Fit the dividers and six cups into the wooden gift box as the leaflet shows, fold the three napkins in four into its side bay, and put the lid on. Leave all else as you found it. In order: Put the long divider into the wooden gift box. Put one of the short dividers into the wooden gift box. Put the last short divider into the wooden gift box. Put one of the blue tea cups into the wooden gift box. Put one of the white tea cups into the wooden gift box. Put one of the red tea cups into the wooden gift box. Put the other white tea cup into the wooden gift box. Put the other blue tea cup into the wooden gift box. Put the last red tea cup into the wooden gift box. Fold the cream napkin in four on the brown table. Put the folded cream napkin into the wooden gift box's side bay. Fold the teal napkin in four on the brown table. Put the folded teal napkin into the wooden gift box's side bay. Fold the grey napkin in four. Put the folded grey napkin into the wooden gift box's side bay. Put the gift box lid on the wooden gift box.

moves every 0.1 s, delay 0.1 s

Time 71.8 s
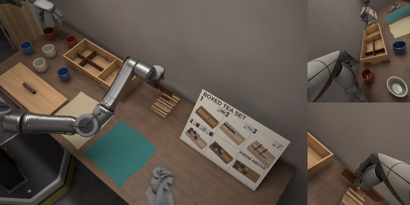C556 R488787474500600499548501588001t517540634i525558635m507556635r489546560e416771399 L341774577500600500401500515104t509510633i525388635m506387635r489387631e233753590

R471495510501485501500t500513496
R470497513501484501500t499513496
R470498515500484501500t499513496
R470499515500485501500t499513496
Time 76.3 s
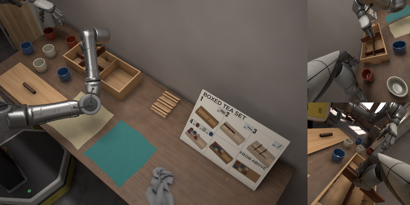C556 R399790522497600501416497554001t517540634i526559635m506556635r489546560e411781435 L340774577500600500401500515104t509510633i525388635m506387635r489387631e233753590

Rt497513496
R499500499500499500500t497513496
Rt497513496
R500500499501498500500t497513496
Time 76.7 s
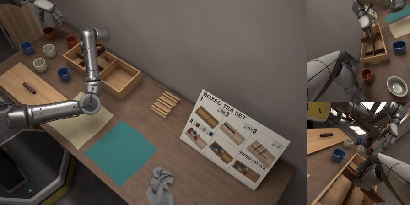C556 R399791522497600501415497553001t517539635i526559635m506556635r489546560e411781436 L340774577500600500401500515104t509510633i525388635m506387635r489387631e233753590

R500501498501497500500t497513496
R499503498t497513496
R499504499500498500500t497513495
R500506499t496513495
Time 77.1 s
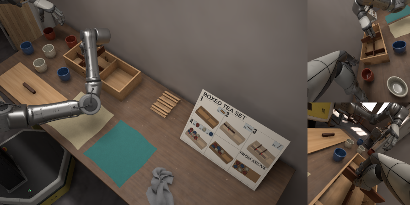C556 R399792522497600502413497550001t517540635i526559635m506556635r489546560e411782436 L340774577500600500401500515104t509510633i525388635m506387635r489387631e233753590

R500507499t496513496
R500508498t496513496
R500508498t496513496
R500507499t496513495
